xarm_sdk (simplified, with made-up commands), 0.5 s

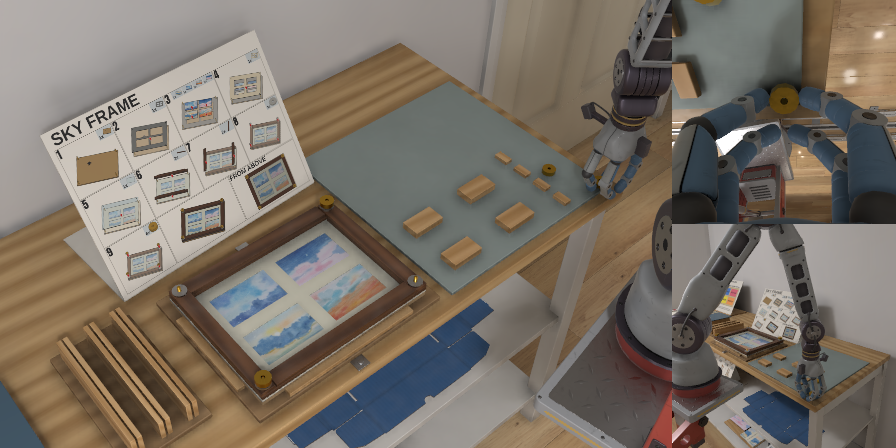R 537 -302 823, 0 0 -100, -18 -98 0, 25, tips 18 -20 147, 18 21 147, -18 11 144, -18 -11 145. Base. Camera 155 914 1919, 45 -53 -72, -76 -65 0
arm.set_servo_cartesian([536.5, -301.9, 823.4, 180.0, -0.2, -10.4])
arm.set_gripper_position(165)
arm.move_thumb(18.1, -20.0, 146.9)
arm.move_index(18.4, 20.5, 146.6)
arm.move_middle(-18.4, 10.7, 143.8)
arm.move_ring(-18.4, -10.9, 144.7)
base.move(0.0, 0.0, 0.0)

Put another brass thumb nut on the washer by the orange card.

arm.set_servo_cartesian([536.6, -302.0, 823.8, 180.0, -0.2, -10.4])
arm.set_gripper_position(153)
arm.move_thumb(18.1, -18.1, 147.0)
arm.move_index(18.4, 18.8, 146.6)
arm.move_middle(-18.4, 15.0, 146.7)
arm.move_ring(-18.4, -15.1, 146.8)
base.move(0.0, 0.1, 0.0)
